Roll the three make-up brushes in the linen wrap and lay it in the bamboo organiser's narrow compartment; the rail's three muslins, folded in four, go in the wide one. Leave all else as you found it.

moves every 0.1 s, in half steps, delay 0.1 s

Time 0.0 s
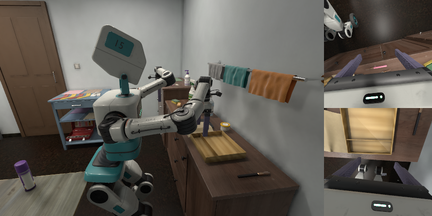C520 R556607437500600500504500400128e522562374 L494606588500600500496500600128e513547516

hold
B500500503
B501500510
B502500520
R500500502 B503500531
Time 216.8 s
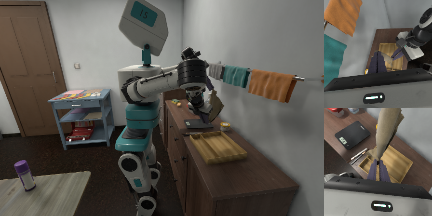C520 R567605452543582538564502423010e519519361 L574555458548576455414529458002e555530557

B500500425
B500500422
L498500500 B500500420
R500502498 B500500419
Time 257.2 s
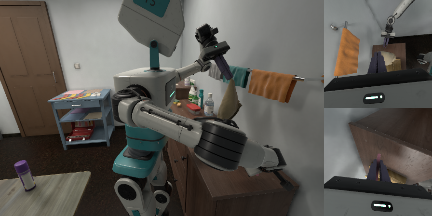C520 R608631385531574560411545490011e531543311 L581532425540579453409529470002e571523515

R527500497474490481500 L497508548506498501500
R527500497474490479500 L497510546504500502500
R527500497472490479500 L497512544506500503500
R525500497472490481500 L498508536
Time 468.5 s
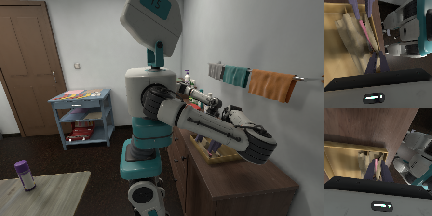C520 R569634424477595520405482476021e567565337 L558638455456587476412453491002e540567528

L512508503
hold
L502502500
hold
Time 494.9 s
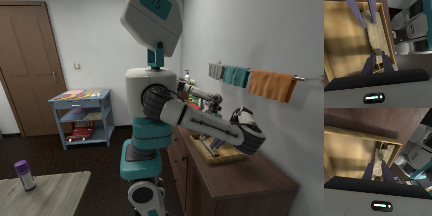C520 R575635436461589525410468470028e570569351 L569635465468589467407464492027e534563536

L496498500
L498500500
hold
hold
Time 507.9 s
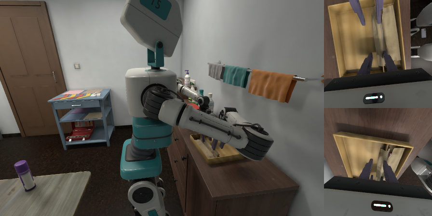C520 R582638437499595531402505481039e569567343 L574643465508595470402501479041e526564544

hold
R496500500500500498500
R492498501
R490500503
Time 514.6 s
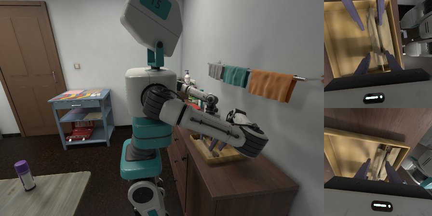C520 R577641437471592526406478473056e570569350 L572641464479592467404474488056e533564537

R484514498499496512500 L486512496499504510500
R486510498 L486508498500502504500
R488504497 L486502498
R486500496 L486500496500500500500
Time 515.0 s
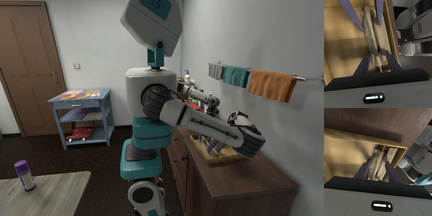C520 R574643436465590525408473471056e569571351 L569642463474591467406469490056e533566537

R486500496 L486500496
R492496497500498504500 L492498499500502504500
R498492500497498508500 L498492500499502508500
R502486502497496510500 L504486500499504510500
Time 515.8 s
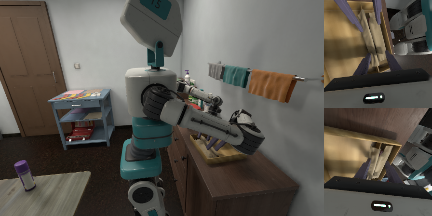C520 R573638436455586522413462468056e570570355 L567638463463587467409459495056e536565533

R496486500500500504500 L496486500
R494488499 L494488499500500502500
R492490499 L492490499
R494494497
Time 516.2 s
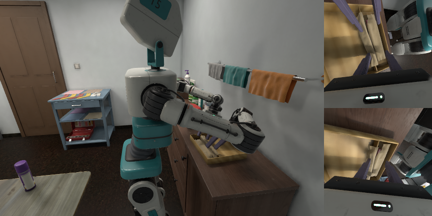C520 R572635436453586522414461468056e570569354 L566635463461586467410457495056e536564534

hold
L500500500
hold
L500500500500500500493
R504498500500500498500 L502502504502500498500
R508498501500500496497 L501504510504500496485
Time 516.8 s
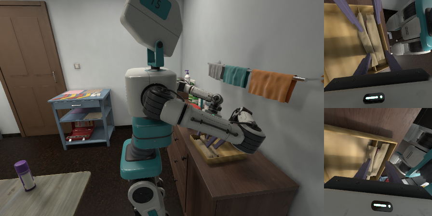C520 R571635436453586522414461468056e570569354 L566635463461586467410457495056e536564534

R510496501500502496500 L502506514507498495500
R510496499501502494500 L504506515509498495492
R512496499501502494500 L504506515511498493500
R512496499501502494500 L502506514511498491492
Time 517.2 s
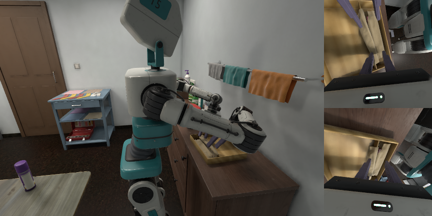C520 R574634436457587523412465469053e571568353 L567636466465589472408461491033e536563535

R512496501501502494500 L503506512509496491500
R510496501501502494500 L505506511505496489492
R508496499501502494500 L507506509505498489500
R506498499500500496497 L508504505505498489492
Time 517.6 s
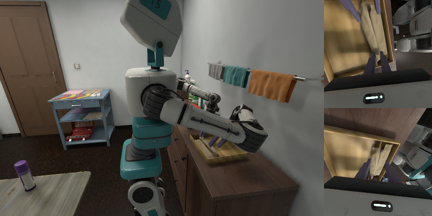C520 R576633436461589524410469470053e571566352 L567637469473593476406469487017e534561538

L508504501505498489500
L506502501503498490492
L506502503501498494500
L508502503500498496500
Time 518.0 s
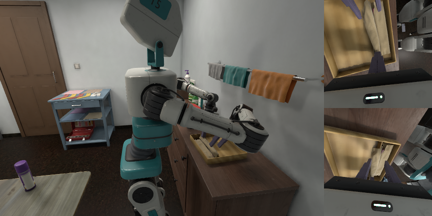C520 R577633436462590524409470470050e571566352 L569638469481596479404477485000e533561539

hold
hold
hold
hold
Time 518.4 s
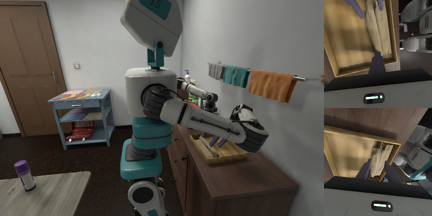C520 R577633436462589524410470470050e571566352 L570638469482596479404478484000e533561539

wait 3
R500500502500502496500
R499500506499504490496
R501500506500504486500
R501502508500504484493
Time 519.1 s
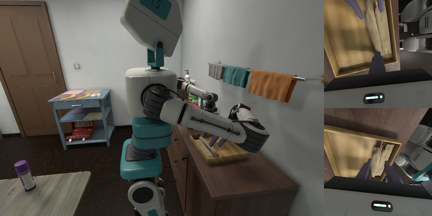C520 R577633437469592524407476472046e571566350 L570638469482596479404478484000e533561539

R501504508498506482500
R501504508498506482500
R501504508500506482500
R501506508500506482496
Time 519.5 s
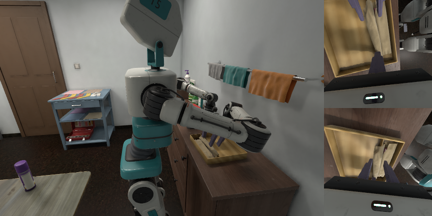C520 R577634439483595525403489476043e571564349 L570638469482596479404478484000e533561539

R501506508498504482500
R501506510498504482500
R499508508500504482500
R501508508500504484497
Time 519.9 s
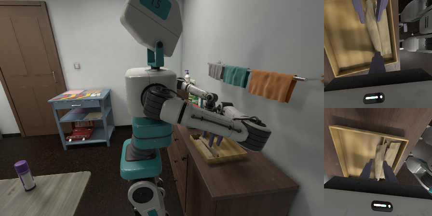C520 R577635440498597524402503480039e571564350 L570638469482596479404478484000e533561539

R501516506498504486500
R502522504497504488500
R502522502501502492500
R500520500
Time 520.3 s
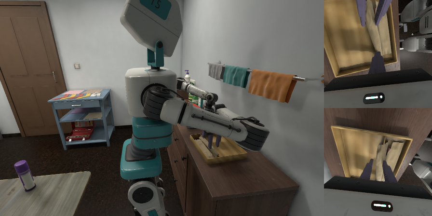C520 R578640442507597523402512482036e571566351 L570638469482596479404478484000e533561539

R500512498
hold
hold
R500500500
L500500502498500498510
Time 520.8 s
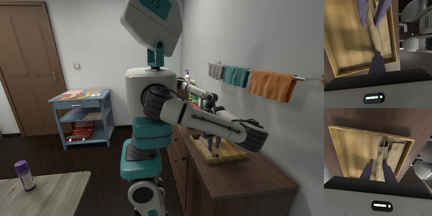C520 R578641441507597524402512482036e571566351 L570638469482596479404478484000e533561539

L499490506496500496508
R500500500498500502500 L499480512494500495516e484484520
R500502500495498508500 L497476524492498495500
R498502500494496515497 L494478532491498493516
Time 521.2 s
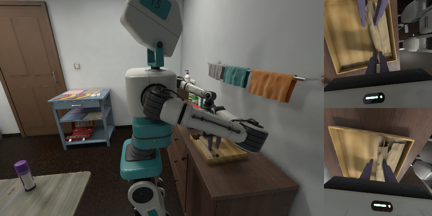C520 R578641441505597522402509482036e571566352 L569634472485596475403481484006e529558543

R498502500491496523497 L494482538489500493500
R496502500489494527500 L494486538491500495521
R496504500489494529500 L495492530494498497500
R496504500489494529495 L496498520496498498500
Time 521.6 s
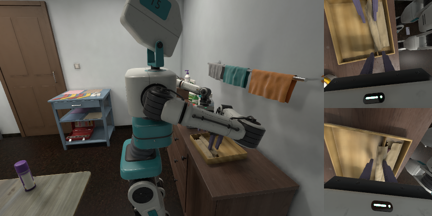C520 R577642441484598514403488478033e572566359 L568631480490594469402485485030e519557550

R496504500489496529500 L499500510
R496504500489496527500
R498502500492496521500
R498500500494498513495
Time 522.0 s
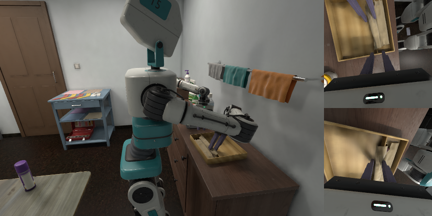C520 R576643441464593506409466476031e572568368 L568631481491594468402485484030e518557551

R498500500495500511500
R496500500497500512497
R496500500499498510500
R496500500499498506497
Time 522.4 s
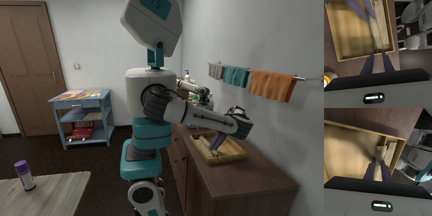C520 R575642441456590504412458476023e571568373 L568631481491594468402485484030e518557551

R498500498501502492500
R500498498503502476500
R500496498503502470500
R500496500503504470500
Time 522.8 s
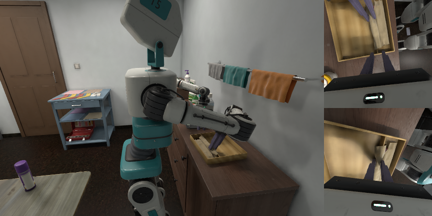C520 R575642441469595505407471477020e572567367 L568631481491594468402485484030e518557551

R502498500504504468500e506478468
R502496500506504468500
R500494500506504468500
R498496500504502468497
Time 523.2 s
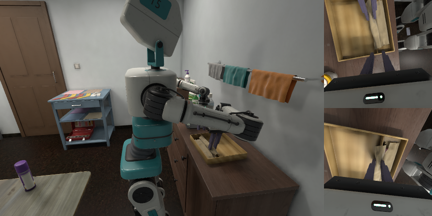C520 R575641441493599509402495479020e573563361 L568631481491594468402485484030e518556551

R500494500504502468496
R498494500503504470500
R498492500502502478500
R500492502503500488500
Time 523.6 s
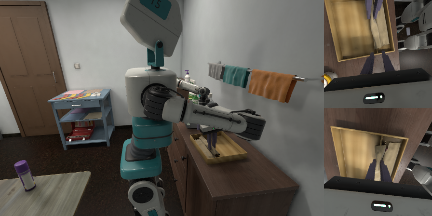C520 R575640441515598512403517481016e573561359 L568631481491594468402485484030e518556551

hold
hold
hold
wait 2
R500498498497500508497
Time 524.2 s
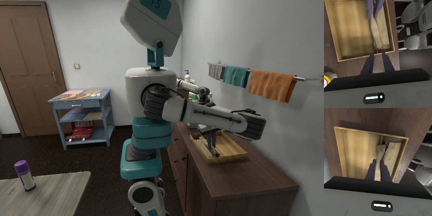C520 R575639441517598513404519481016e573561359 L568631481491594468402485484030e518556551

R500496500496500514490
R500494502498498514500
R500496500499498512500
R500498498499500508500
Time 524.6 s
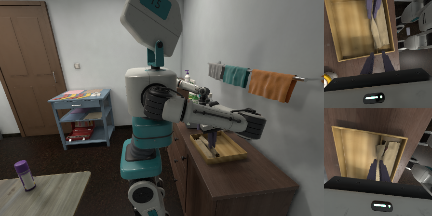C520 R575638441508599511402510480004e574560359 L568631481491594468402485484030e518556551

hold
hold
hold
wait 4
R500500500504500502500 L499502494500500498500
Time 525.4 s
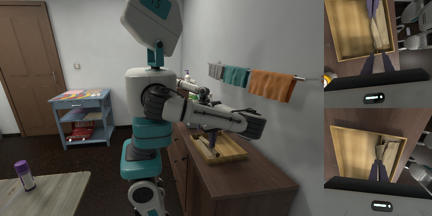C520 R575638441506599511402508480004e574560359 L568631481491594468402485484030e518556551

R500498500508500503500 L498504486502500496504
R500496500509498505500 L496506479503498494500
R498496500511498505500 L498508478503496492506
R498498500513500506500 L500510478503498492500
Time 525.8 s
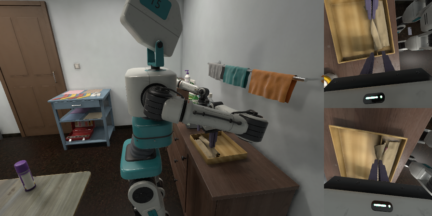C520 R575638441503599517402506480004e573561354 L568632478494595469402489483036e518557551

R498498500513500508500 L501510476503498494500
R498498502513498508500 L503510476
R498498502511498505500 L503510476502500500500
R500498500509500505500 L504512478504502502500
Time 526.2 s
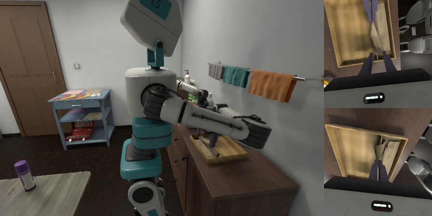C520 R574637441498596526402503480004e571563348 L568634472498596471402492482036e522559548

R500498500508500503500 L504514482504502504500
L503520490504500502500
L500522496504500500500
L500518500
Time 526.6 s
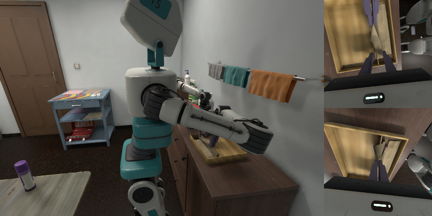C520 R574637441496595531402502480004e570564346 L569638469496596474402491482036e526561545

L500512500502500500492
L498506500
L496500500500500498484
L498498500500498496500
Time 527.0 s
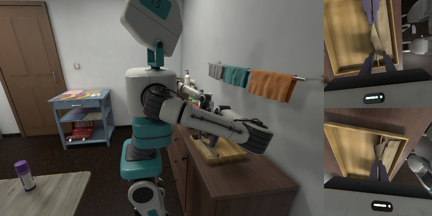C520 R574637441496595531402502480004e570564346 L568641469496597475402491482021e526561545

L500498500501498494494
L504500500501498492500
L506498501501498490500
L504496500501498492500
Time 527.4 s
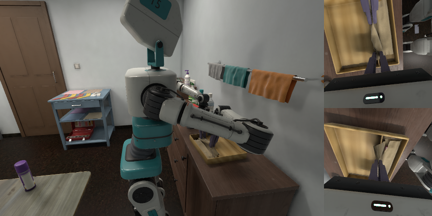C520 R574637441496595531402502480004e570564346 L569640469501597476402496481014e524561546

L500496500
hold
L500498500
hold
hold
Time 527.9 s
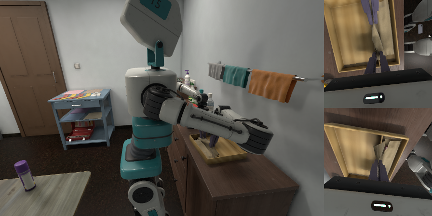C520 R574637441496595530402503480004e570564346 L569639469504597476402499480014e524561546

L500502500
L502506500500500500497
L502506500500500500509
hold
L500500500500500500497
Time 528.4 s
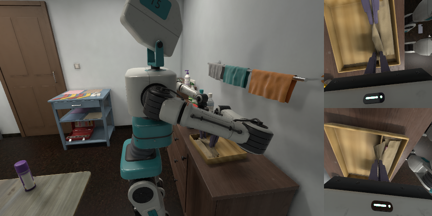C520 R574637441496595530402502480004e570564346 L569640469504597476402499480011e524561546

hold
L500500500500500500497
L500500500500500500497
hold
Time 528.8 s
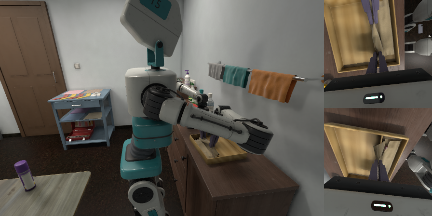C520 R574637441496595530402503480004e570564346 L569640469504597476402499480008e524561546

hold
L500500500500500500497
hold
hold
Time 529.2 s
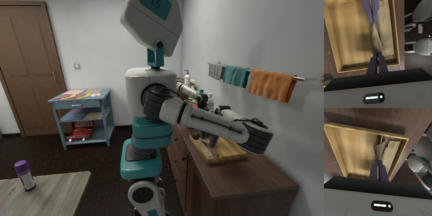C520 R574637441496595530402502480004e570564346 L569640469504597476402499480006e524561546

hold
L500500500500500500496
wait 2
L500500500500500500509
hold
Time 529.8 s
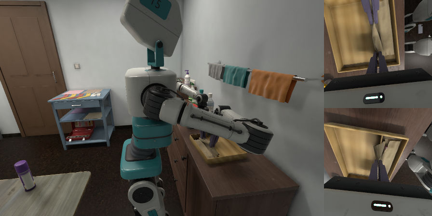C520 R574637441496595530402502480004e570564346 L569640469504597476402499480006e524561546

hold
hold
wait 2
L500498500
L500494500
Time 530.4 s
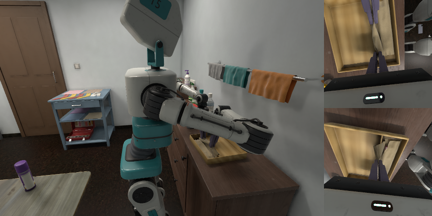C520 R574637441496595530402502480004e570564346 L569640469504597476402499480007e524561546

L500492500
L500492500
L500492500
L500492500
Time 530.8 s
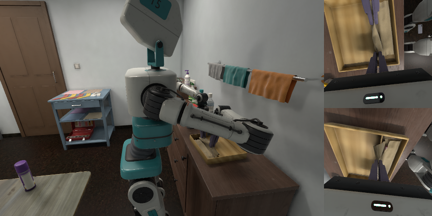C520 R574637441496595530402502480004e570564346 L569639469504597476402499480007e524561546

L500494500
L500494500
hold
L500496500
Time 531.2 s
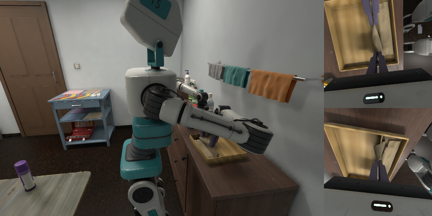C520 R574637441496595530402502480004e570564346 L569637469504597476402499480006e524560546

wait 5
L500500500500500500490
hold
hold
R500498498
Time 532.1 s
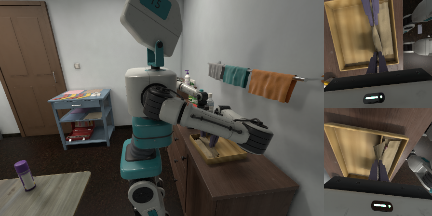C520 R574637441496595530402502480004e570564346 L569637469504597476402499480003e524560546

R496492498500502498500 L496492500498500498500
R492486499501502494500 L492484499497498494500
R486486498501502490500 L486484498497498490500
R482488496501504488500 L480488496497498490500
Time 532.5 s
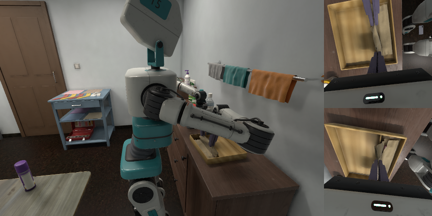C520 R573635440501595531402507481004e570563345 L567634469509596474402503479002e521559549

R481492494501504488500 L479490494497496490500
R479494494501504488500 L478494496497496488500
R479498494501504490500 L478498498499496488500
R481502494501504490500 L478500496499496488500
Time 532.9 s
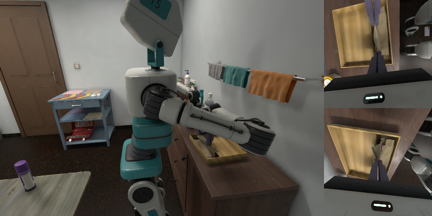C520 R568633439510594532403516485004e570563343 L562633468518595473404512476002e515559552

R482502496501504488500e500502502 L480502496501496488500e485500508
R484502496501502488500e502502504 L482504496501498488500e487500505
R488502497501502492500 L488504497501498492500
R492502499500502496500 L492502497501498494500
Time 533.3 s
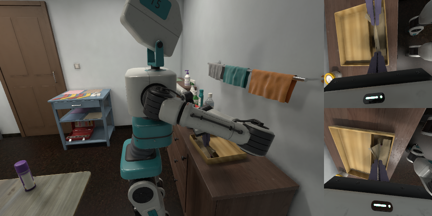C520 R565634438519593533404524487004e570564343 L559633467527593474406520474002e512560553

R496502500
L498500500
hold
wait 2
R494506497500500504500 L492504499500500504500
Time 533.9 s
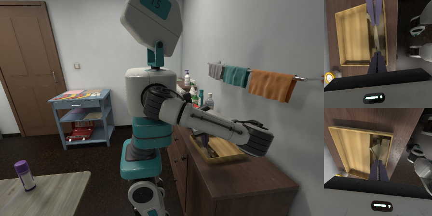C520 R564634438520593533404525487004e570564344 L558633467528593475406521474002e512560553

R488512497499498508500 L484508498499502508500
R488516497499496512500 L484512496499504512500
R491518495498494514500 L490514497498504516500
R494516495498494516500 L494514499498506516500
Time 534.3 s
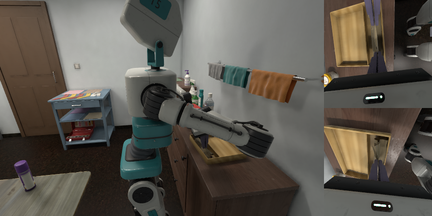C520 R562637437512594532403518485004e569565342 L555636466521594473404514475002e513560553

R496512498498496516500 L498512500498506514500
R498508500499496512500 L500510500499504512500
R498506500499498506510 L500506500499502508510
R504502500 L504504500
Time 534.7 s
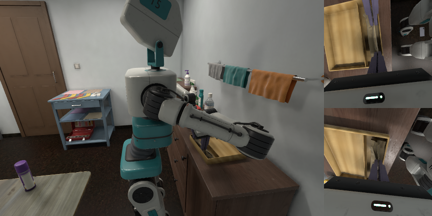C520 R561639437502595531402508482004e569565342 L555638466510595472402504479002e515561552

R506500501 L506502503
hold
R502498500500500502500 L502498500
R502490500500498504500 L502490500500500502500
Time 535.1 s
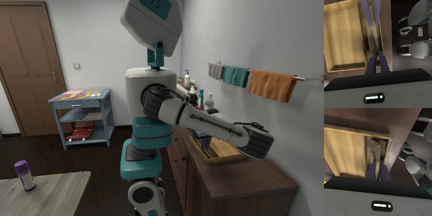C520 R562639437501595531402507482014e569565342 L556638467509595472402503479012e516561552

R502480500500498504506 L502482500499502506507
R502472498497498506500 L502476500499502510500
R505470494497496510508 L504472500499502510508
R509476495497496512500 L508478499499504512500
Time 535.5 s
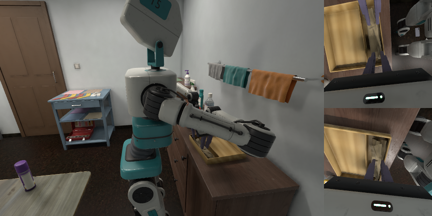C520 R563634437497595530402503480028e570562342 L556634467504596471402498480027e517558551

R513484493494496513508 L512484499501504512509
R515486492494496513500 L514488500501504512500
R517486490497496512504 L516488498501504512504
R515492490497498508500 L514490498501502510500
